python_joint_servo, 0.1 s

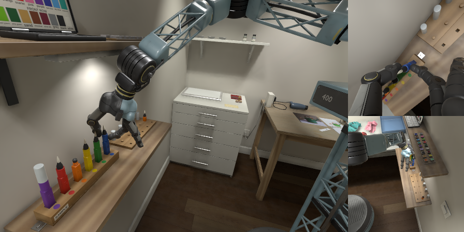R joints 44 71 60 99 75 -50 46, 862 -92 116, 44 -13 -89, -87 -33 -38, 21, tips 0 -23 176, 30 119 162, 0 21 178, -30 124 157. Torso joints 693. Base. Camera 643 451 443, -3 -91 -41, -100 0 7
arm.servo_j([0.776, 1.245, 1.045, 1.727, 1.306, -0.865, 0.805])
arm.gripper.move(0.021)
arm.move_thumb(0.000, -0.023, 0.176)
arm.move_index(0.030, 0.119, 0.162)
arm.move_middle(0.000, 0.021, 0.178)
arm.move_ring(-0.030, 0.124, 0.157)
torso.move(0.693)
base.move(0.000, 0.000, 0.000)

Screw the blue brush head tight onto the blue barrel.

arm.servo_j([0.794, 1.271, 1.076, 1.730, 1.287, -0.891, 1.081])
arm.gripper.move(0.005)
arm.move_thumb(0.000, -0.020, 0.176)
arm.move_index(0.030, 0.123, 0.158)
arm.move_middle(0.000, 0.015, 0.176)
arm.move_ring(-0.030, 0.123, 0.158)
